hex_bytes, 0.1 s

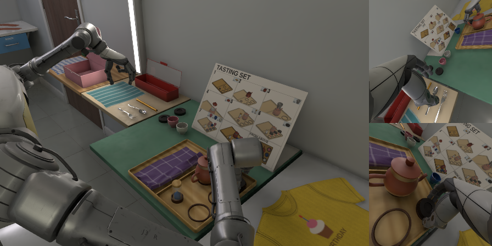R 159 670 725, 0 100 2, 18 -2 98, 54, tips 13 15 134, 26 86 136, 7 85 135, -11 47 60. L -286 494 1163, 2 100 0, -100 2 -8, 62, tips 12 -12 134, 25 -90 135, 7 -91 135, -11 -43 71. Base. Camera 698, -1 52 85, 100 2 0

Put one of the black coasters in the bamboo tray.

8008008008008008006BE8007F380080080E80080081280480080080080A7208A68018037BA5FB800800800800800800800800800800800800800800800
